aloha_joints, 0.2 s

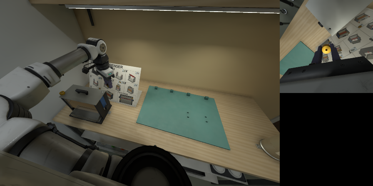R joints -92 112 85 100 67 91 -159, 623 309 227, 0 0 -100, 50 87 0, 27. Torso joints 673. Base. Head 14 46. Camera 248 19 606, 67 17 -72, 24 -97 0
[-1.607, 1.952, 1.479, 1.744, 1.175, 1.589, -2.779, 0.24, 0.673, 0.000, 0.000, 0.000, 0.243, 0.804]

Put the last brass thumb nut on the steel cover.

[-1.673, 1.950, 1.486, 1.723, 1.178, 1.592, -2.771, 0.00, 0.673, 0.000, 0.000, 0.000, 0.243, 0.804]
